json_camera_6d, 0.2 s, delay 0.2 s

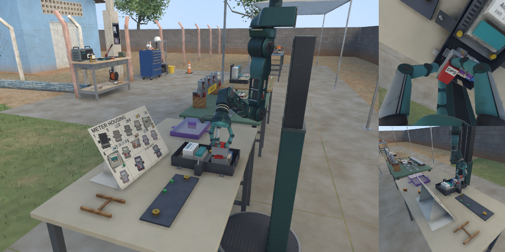R 143 88 1224, -3 97 23, 34 -21 92, 36, tips 0 -16 146, 27 16 152, -28 16 152. Base. Camera 646, 0 -94 -34
{"arm": {"position": [0.143, 0.088, 1.224], "rotation": [-0.938, -0.112, 0.327, 0.344, -0.209, 0.916], "gripper": 0.036, "thumb": [0.000, -0.016, 0.146], "index": [0.027, 0.016, 0.152], "middle": [-0.028, 0.016, 0.152]}, "base": [0.000, 0.000, 0.000]}

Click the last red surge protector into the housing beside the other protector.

{"arm": {"position": [0.144, 0.131, 1.240], "rotation": [-0.938, -0.113, 0.327, 0.344, -0.217, 0.913], "gripper": 0.022, "thumb": [0.000, -0.015, 0.145], "index": [0.005, 0.003, 0.141], "middle": [-0.005, 0.003, 0.141]}, "base": [0.000, 0.000, 0.000]}
